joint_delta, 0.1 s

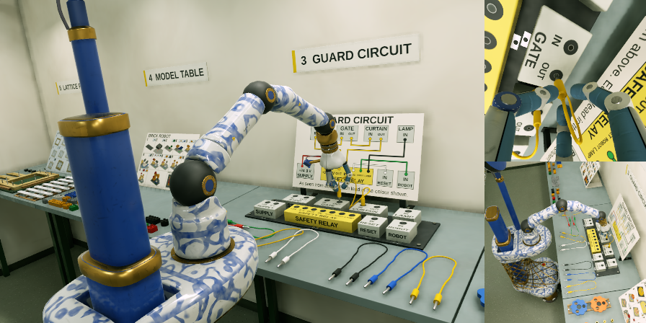R joints -2 55 -10 65 11 46 -7, 717 -37 851, 25 -2 -97, 97 -4 25, 19, tips 0 -18 146, 16 7 147, -16 7 146. Torso joints 500. Base. Camera -553 -697 1322, 73 64 -24, 63 -77 -12

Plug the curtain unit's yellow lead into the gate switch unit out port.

R507541498406495602511503t500499501i502502500m499502500 B500500500
